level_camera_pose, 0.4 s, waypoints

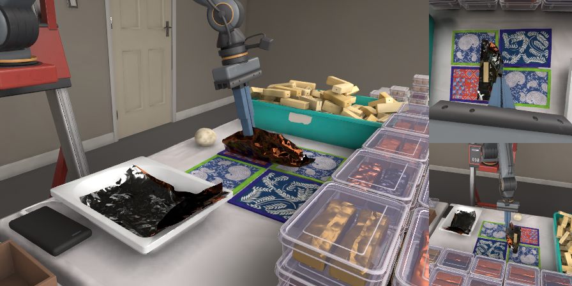R 96 249 789, 26 96 -5, -63 13 -77, 2. Camera 352, 1 34 94, 100 -4 0
R524562447526596495437513423002

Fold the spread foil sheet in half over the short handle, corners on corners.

R520566442539591511440534427004
